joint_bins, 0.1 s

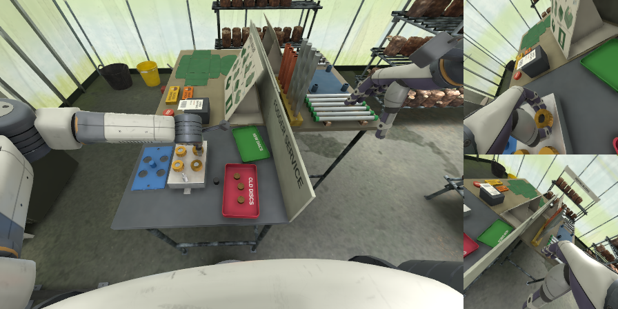R joints 98 89 -63 133 -92 89 -137, 398 -345 311, 0 0 -100, 100 0 0, 96, tips 15 -12 123, 21 106 124, 4 106 125, -13 107 122, -28 104 102. L joints 90 29 -106 110 47 -80 102, 546 79 68, 0 0 -100, -98 -20 0, 33, tips 16 -22 124, 24 -69 125, 6 -71 125, -10 -43 56, -22 -42 51. Torso joints 632. Base. Head -6 52. Camera 124 -8 557, 61 -6 -79, -10 -99 0

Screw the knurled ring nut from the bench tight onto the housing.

128 128 128 128 128 127 128 255 128 128 128 128 128 128 128 128 128 128 128 128 128 128 128 132 138 122 126 137 165 84 50 128 128 128 128 128 128 128 128 128 128 128 128 128 128 128 129 128 128 128 128 128
